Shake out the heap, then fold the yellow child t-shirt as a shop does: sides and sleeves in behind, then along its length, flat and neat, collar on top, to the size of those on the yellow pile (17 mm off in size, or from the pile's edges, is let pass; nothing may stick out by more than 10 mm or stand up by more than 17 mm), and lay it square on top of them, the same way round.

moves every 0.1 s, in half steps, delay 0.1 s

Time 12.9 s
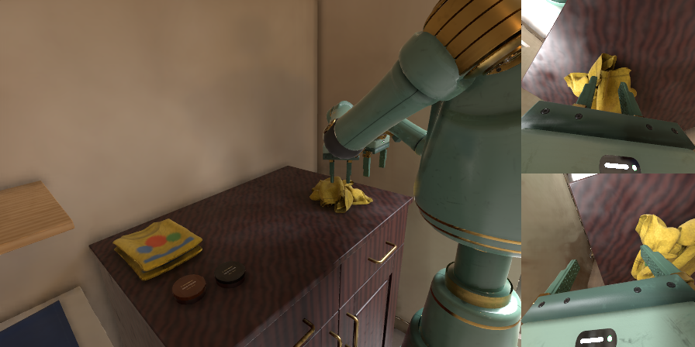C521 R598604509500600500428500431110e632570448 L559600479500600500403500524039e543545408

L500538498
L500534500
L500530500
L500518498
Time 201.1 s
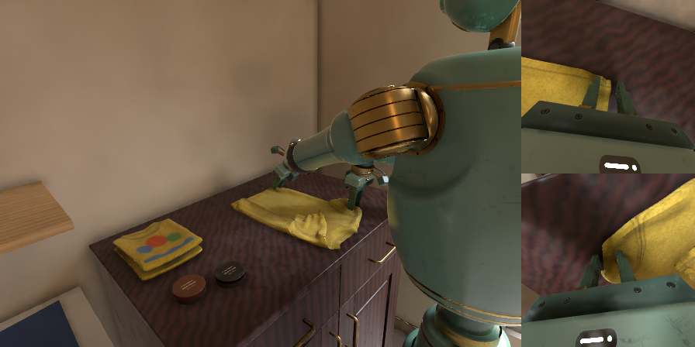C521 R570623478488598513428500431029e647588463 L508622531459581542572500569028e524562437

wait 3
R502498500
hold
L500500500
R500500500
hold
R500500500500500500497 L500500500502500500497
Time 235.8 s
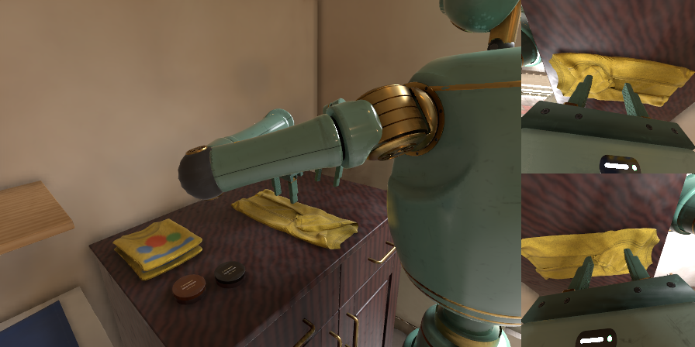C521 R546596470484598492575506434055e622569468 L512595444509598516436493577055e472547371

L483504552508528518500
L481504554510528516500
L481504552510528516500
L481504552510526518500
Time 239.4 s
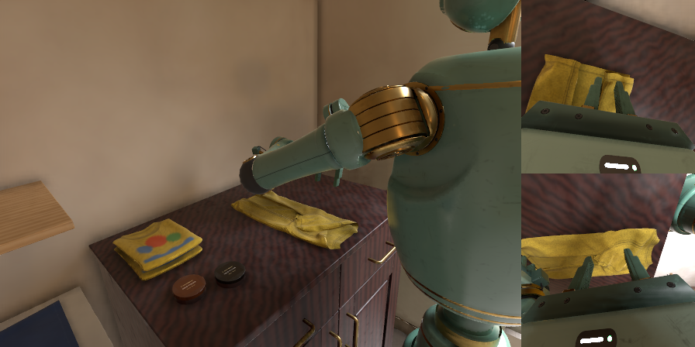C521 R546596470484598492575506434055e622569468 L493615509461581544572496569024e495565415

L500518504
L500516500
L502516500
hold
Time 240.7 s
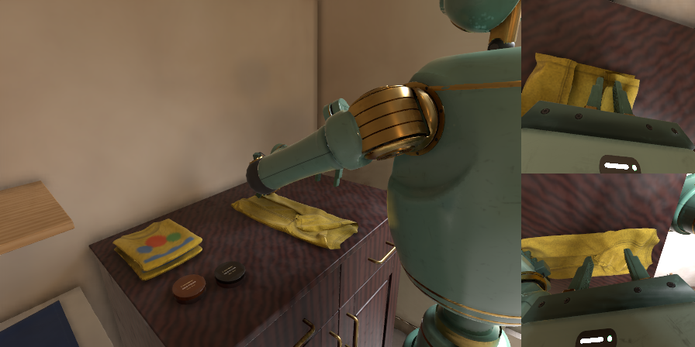C521 R546596470484598492575506434055e622569468 L492621510459581542572500569018e498567417

L498498498500500500497
hold
L500500498500500500497
hold
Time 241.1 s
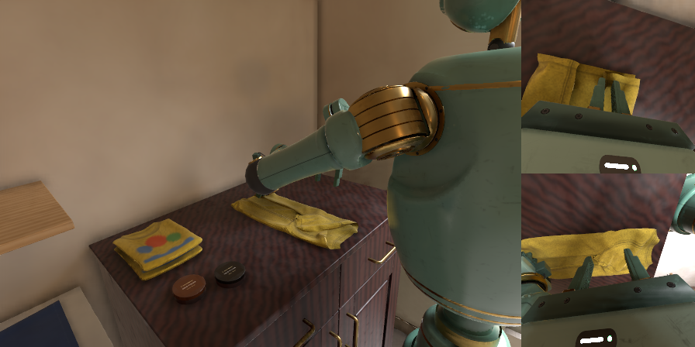C521 R546596470484598492575506434055e622569468 L491621510460581542572500569013e498567417

L500498498500500500497
hold
L500498500500500500495
L498496498506500496500
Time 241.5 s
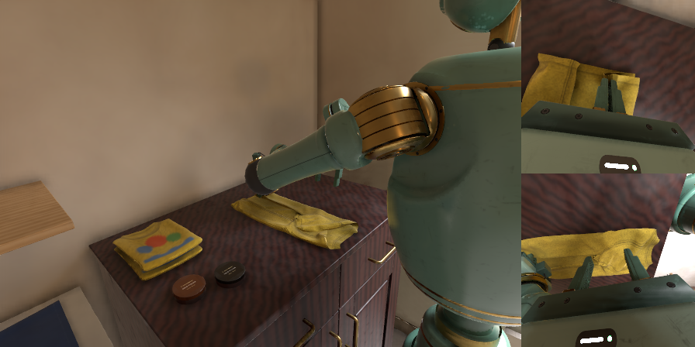C521 R546596470484598492575506434055e622569468 L491621510460581542572500569003e497567416

L496494496510500490500
L494492494514500488500
L492490494514500486500
L492492492514500486500
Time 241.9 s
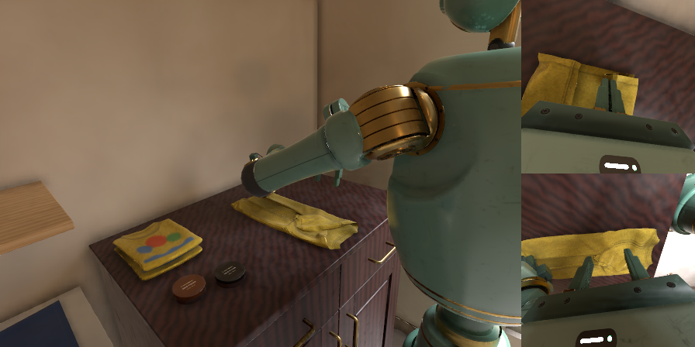C521 R546596470484598492575506434055e622569468 L490620509464581547572492569002e495567413

L492496492514500486500
L492500492514500486500
L492500492512500488500
L494498494508500492500
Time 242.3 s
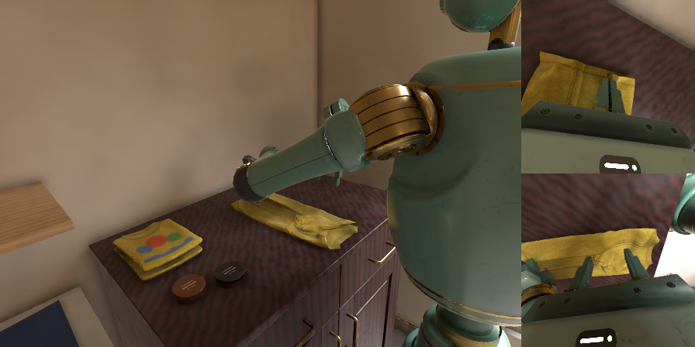C521 R546596470484598492575506434055e622569468 L489620508472579555570478568002e491567407

hold
hold
hold
hold
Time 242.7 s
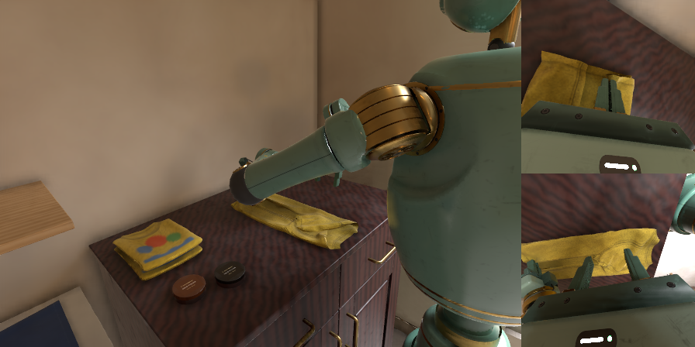C521 R546596470484598492575506434055e622569468 L488619507475578558569473567002e489567405

L498500498500500500518
L496500496
L496498494
L496498494
L496498494
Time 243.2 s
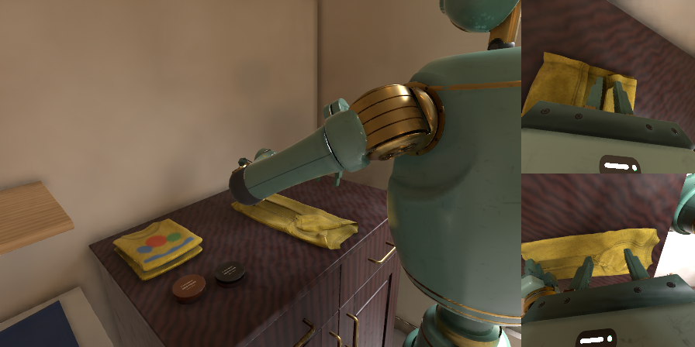C521 R546596470484598492575506434055e622569468 L487619507475578558569473567020e489567404

L494500492
L492500490
L488500486
L486500484
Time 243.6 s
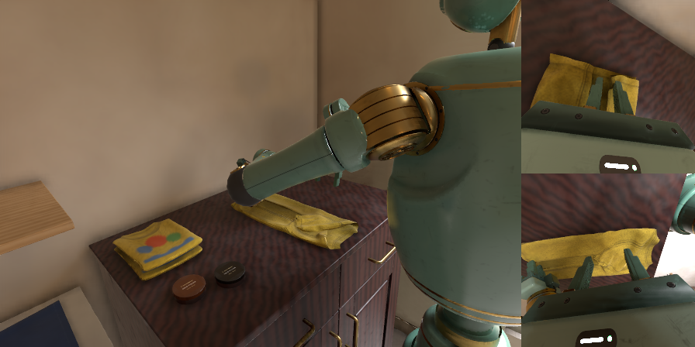C521 R546596470484598492575506434055e622569468 L486620505475578557569473567020e488567402

L486500486
L492498492
hold
hold
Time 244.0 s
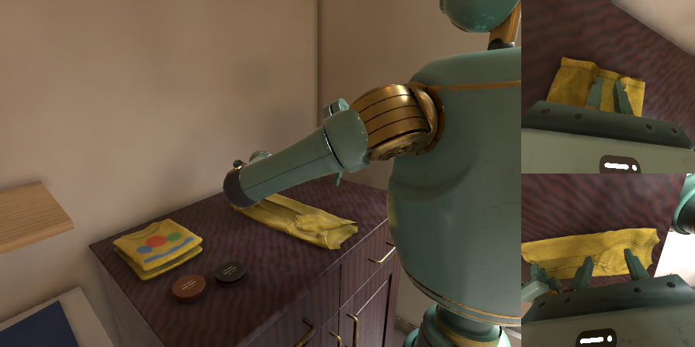C521 R546596470484598492575506434055e622569468 L483620503475578558569473567020e486566400

hold
R502500498500500500478 L500484492500500498513
L500466484498502498500
L498456480498502498500
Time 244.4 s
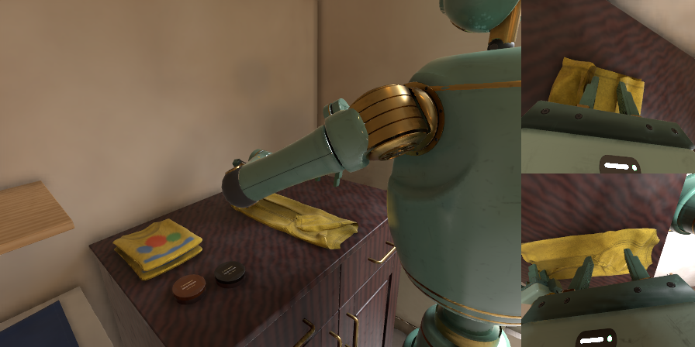C521 R546596470484598492575506434042e622569468 L483618502476578557569472567033e486566399

R500498498 L499460478496500496500
L507470472496490488500
L515478464496478482500
L519484460496474480500
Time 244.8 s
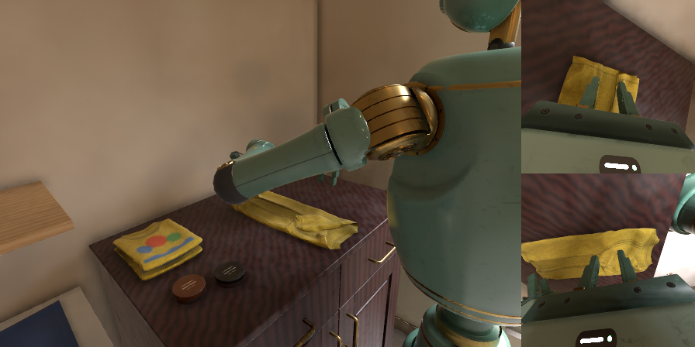C521 R546596470484598492575506434033e622569468 L484610496478581555565470570033e482562396

L521486458495472478500
L523486457495472478500
L523486457495472478500
L521484460495472478500
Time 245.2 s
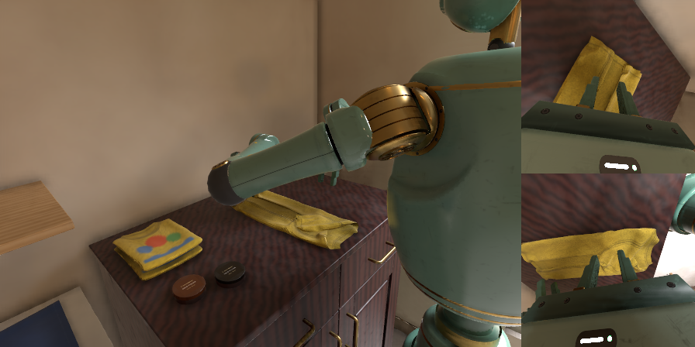C521 R546596469484598492575506434033e622569468 L488607488480585549545464582033e480560391

L521484460493472478500
L523484457493472478500
L523484457495472478500
L523486457495472478500
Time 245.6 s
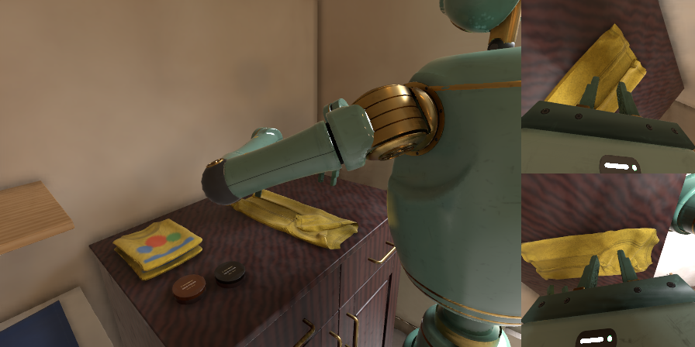C521 R546596470484598492575506434033e622569468 L493604479485589542521461590033e478558388

L523484459495472478500
L523484459495472478500
L523484459495472478500
R500502498502502502500 L523490457494472482500
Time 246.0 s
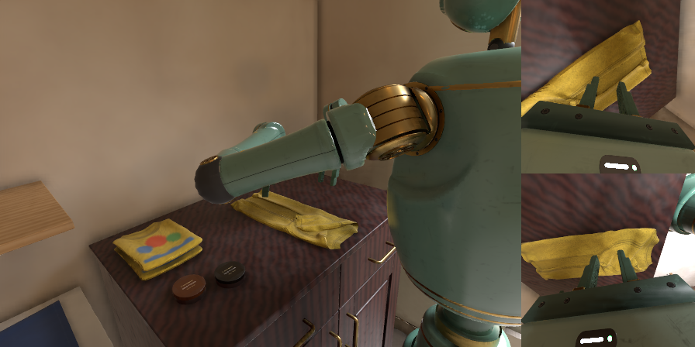C521 R546596470484598492575506434033e622569468 L497601471491592538497462592033e476555383

R500504496 L525496457492470486500
R502506494504504502500 L527500457492470488500
R502504494504506502500 L527500459494470486500
R500504494 L527500457494472486500
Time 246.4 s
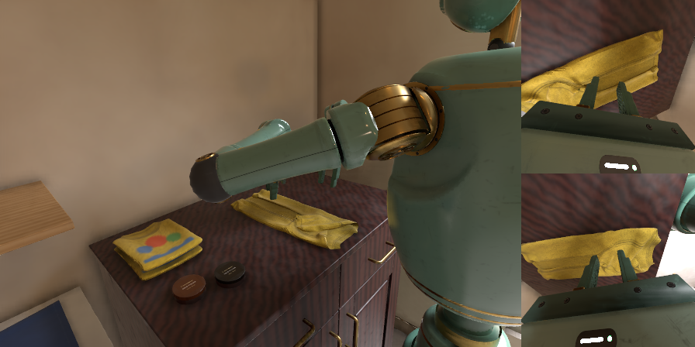C521 R546597469483598494573509432033e622570467 L502600462493595532474467591033e475552380

R500504492502504502500 L527500457492472488500
R500506492504504502500 L527500457492470488500
R502506494504506502500 L527500459492470488500
R502506494 L527500459492472488500
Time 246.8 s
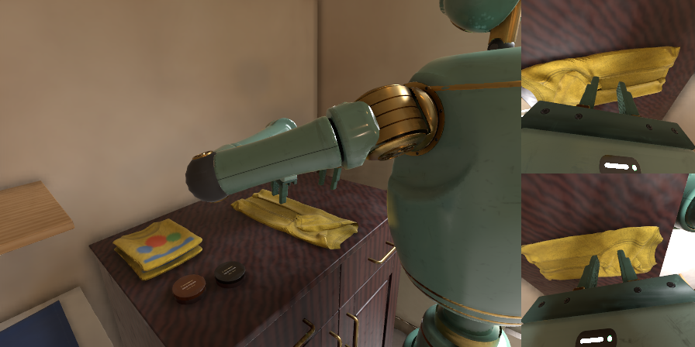C521 R546598468482598497571511430033e623572466 L507600454495596527455474585033e474551377

R500506494504504500500 L525500457494472488500
R500504494504504500500 L525500457494470488500
R500504494502504502500 L525500459494472488500
R502502496502504502500 L517498476496484492500
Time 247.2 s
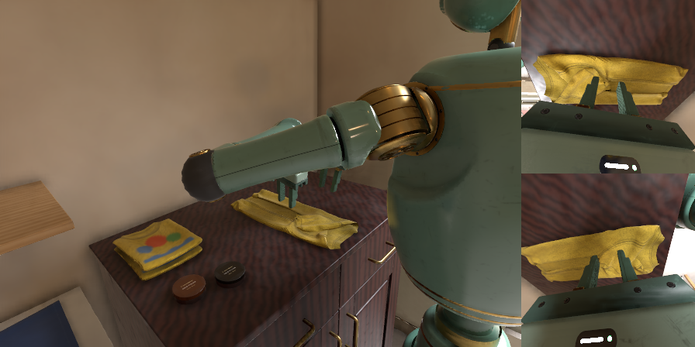C521 R546600466481598500568513428033e623573466 L513600445499598521434483573033e473549373

L508498492498494496500
R500500500500500500500
L500500500
hold
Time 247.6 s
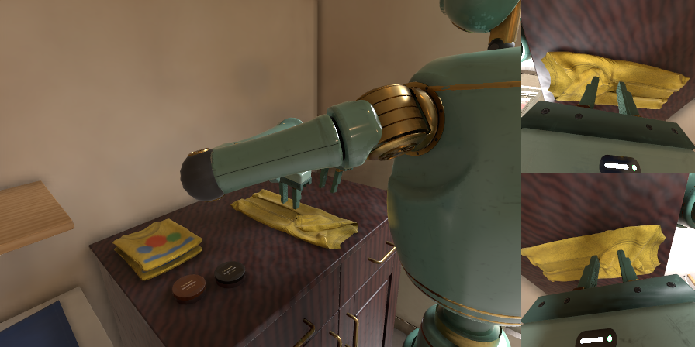C521 R546600466480598501567514427033e624574466 L515600443500598520429486569033e473548372

hold
R504498500 L502500502 B500500501
R506498502 L504500504500502500500 B500500503
R508500506500502500500 L506498508 B500500505
R510500508500504500500 L508498510500504500500 B500501507
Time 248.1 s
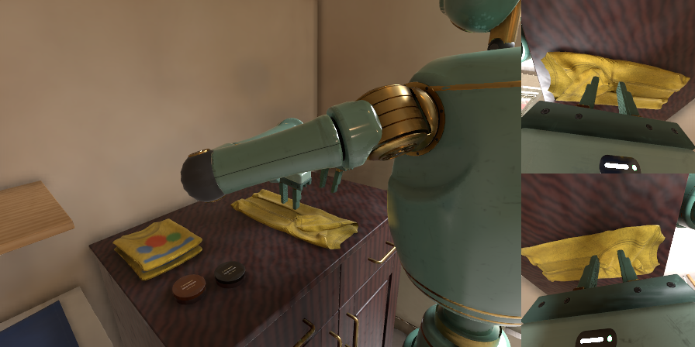C521 R546600466480598500568514428033e624574466 L515600443500598520430486570033e473548372

R512500508500504500500 L510500512500504500500 B500501509
R514498510500504500500 L510500516500504500500 B500501511
R518498512500506500500e514506504 L514498518500506500500 B500501513
R522500513500506500500 L516498520500506500500 B499502515
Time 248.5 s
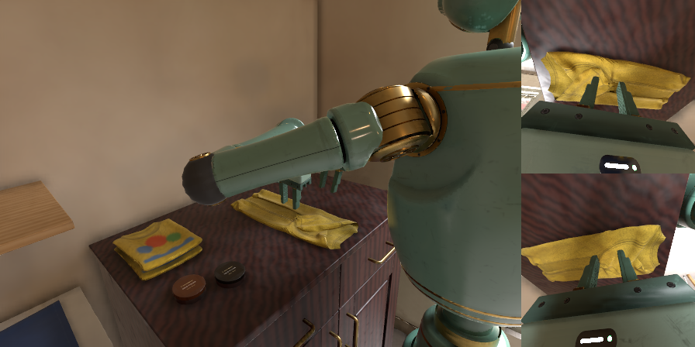C521 R546600466480598500567514427033e624574467 L515600443501598520430486570033e473550372

R524500515500506500500 L519500522500506500500 B499502517
R524500515500508500500 L519500524500506500500 B500501519
R526498517500508500500 L521498528500508500500 B500501520
R531500521500508498500 L525498531500510500500 B500502521
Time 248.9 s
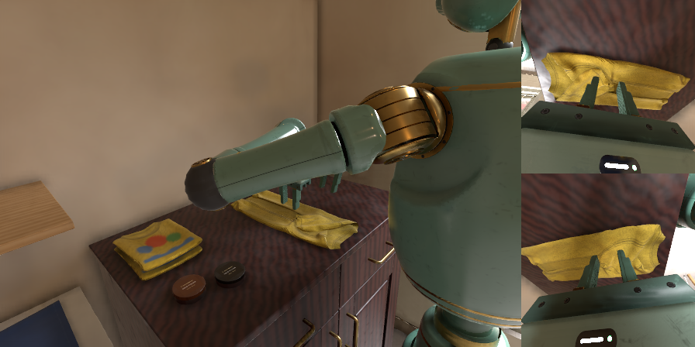C521 R546600466480598500567514427033e623575470 L514600443501598519430487570033e474552372

R531498521500508498500 L525500529500510500500 B500502522
R530500519500508500500 L523500529502508500500 B499502523
R533500521500510500500e530508511 L525500531502508500500 B499502524
R535500521500510500500 L527498531500510502500 B500502524
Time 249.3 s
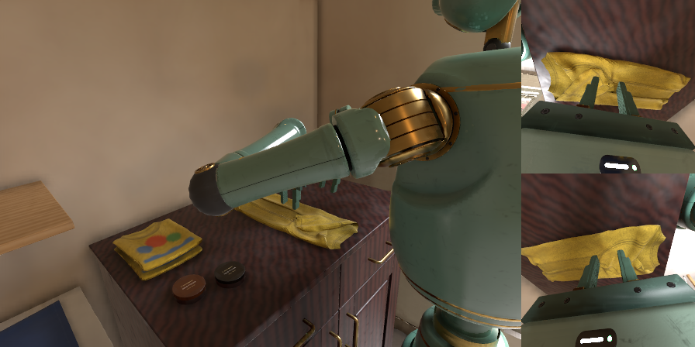C521 R546600466480598500568514428033e623575474 L514600443501598520430487570033e476555371

R533500523500510500500 L525498533500510500500 B500502525
R533500525500510500500 L525498535500510500500 B499503525
R535498521500510498500 L527500531500510500500 B499503525
R534498519500510498500 L527500529502510500500 B500502525
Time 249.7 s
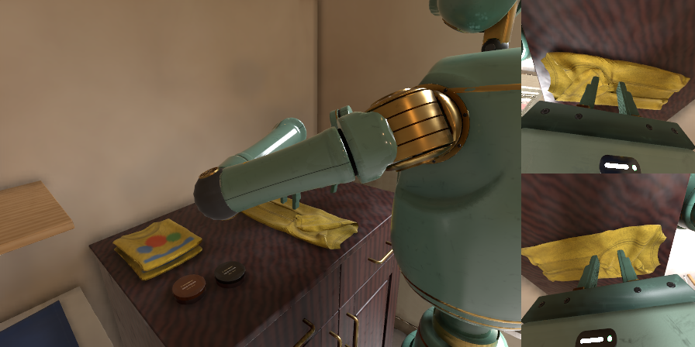C521 R546600466480598500567514427033e622576477 L514600443500598519430487570033e478557370

R533500521500508500500 L527498533502508500500 B500502525
R533500523500508500500e530504511 L525498535500508500500 B499502524
R531500521500510500500 L525498531500508500500 B499502523
R530500519500510500500 L525500527500508500500 B500502522
